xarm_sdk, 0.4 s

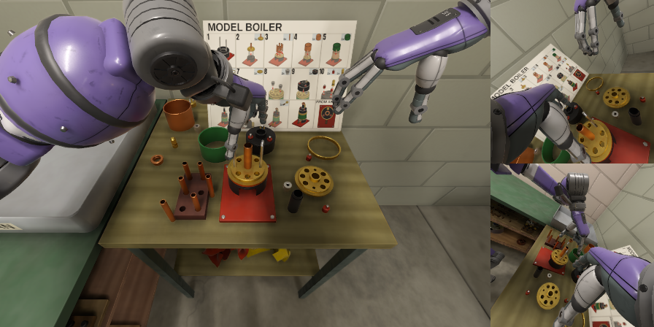R 472 -216 223, 0 0 -100, 26 96 0, 96, tips 15 -12 123, 21 106 124, 4 106 125, -13 107 122. L 487 -5 160, 5 -3 -100, -82 57 -6, 70, tips 15 11 123, 15 -104 124, 6 -44 74, -10 -41 65. Base. Head 0 48. Camera 186 0 411, 67 0 -74, 0 -100 0
right.set_servo_cartesian([472.2, -216.2, 223.4, -180.0, -0.1, 164.8])
right.set_gripper_position(850)
right.move_thumb(14.9, -12.0, 123.1)
right.move_index(21.1, 105.6, 124.2)
right.move_middle(3.9, 106.3, 125.3)
right.move_ring(-12.5, 106.7, 121.6)
left.set_servo_cartesian([487.0, -5.1, 160.1, -176.7, -0.1, -124.7])
left.set_gripper_position(618)
left.move_thumb(15.1, 10.7, 123.5)
left.move_index(15.2, -104.2, 124.1)
left.move_middle(5.9, -43.9, 74.4)
left.move_ring(-10.1, -40.6, 65.5)
base.move(0.0, 0.0, 0.0)
head.move(-0.1, 48.0)

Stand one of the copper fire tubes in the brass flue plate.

left.set_servo_cartesian([483.7, 2.1, 172.3, -176.7, -0.1, -128.7])
left.set_gripper_position(370)
left.move_thumb(15.2, -7.8, 124.2)
left.move_index(15.2, -82.1, 124.8)
left.move_middle(5.9, -43.8, 74.2)
left.move_ring(-10.2, -41.1, 65.1)
